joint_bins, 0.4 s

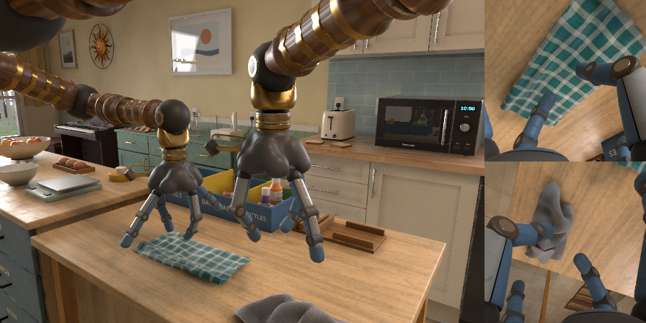R joints 81 98 -106 141 82 -74 79, 431 -354 177, 0 0 -100, 95 -33 0, 47, tips 0 -35 179, 116 0 177, 0 32 178, -116 0 177. L joints 24 71 -101 118 68 -90 4, 479 -45 73, 0 0 -100, 4 100 0, 46, tips 0 32 179, 146 0 158, 0 -33 179, -146 0 157. Torso joints 414. Base. Camera -70 -678 437, 77 60 -23, 61 -79 0

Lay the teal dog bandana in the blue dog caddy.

132 129 129 128 130 128 123 62 128 128 128 128 128 128 128 128 128 128 128 128 120 119 126 115 120 130 142 60 128 128 128 128 128 128 128 128 128 128 128 128 128 128 128 128
